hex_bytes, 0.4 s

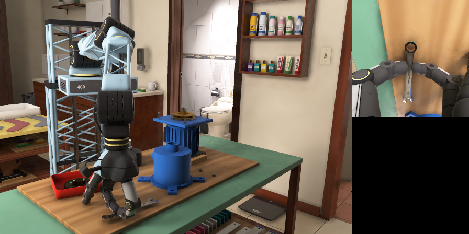R -137 416 762, 1 100 -1, -69 1 72, 5, tips 0 -16 158, 30 115 165, 0 12 160, -30 113 166. Base. Camera 1240, 0 21 98, 100 -2 0

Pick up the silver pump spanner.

7FE7F96F0800800800FFF8008227EE8007A883B8007E47EA8007C6823800800800
